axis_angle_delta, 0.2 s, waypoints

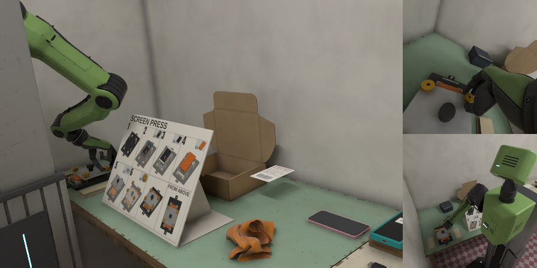R 175 -471 49, 0 -10 -100, -43 -90 9, 23, tips 11 31 123, 25 68 126, 6 70 126, -10 43 55. Base. Camera -1096 345 528, 66 -70 -26, -74 -66 -10

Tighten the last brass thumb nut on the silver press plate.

position: 0.0 0.0 0.0; rotation: 0.89 0.18 0.42 0.1; gripper: 2.8; thumb: 0.0 -0.5 0.1; index: 0.0 -0.1 0.0; middle: 0.0 0.0 0.0; ring: 0.0 0.0 0.0
base: 0.0 0.0 0.0
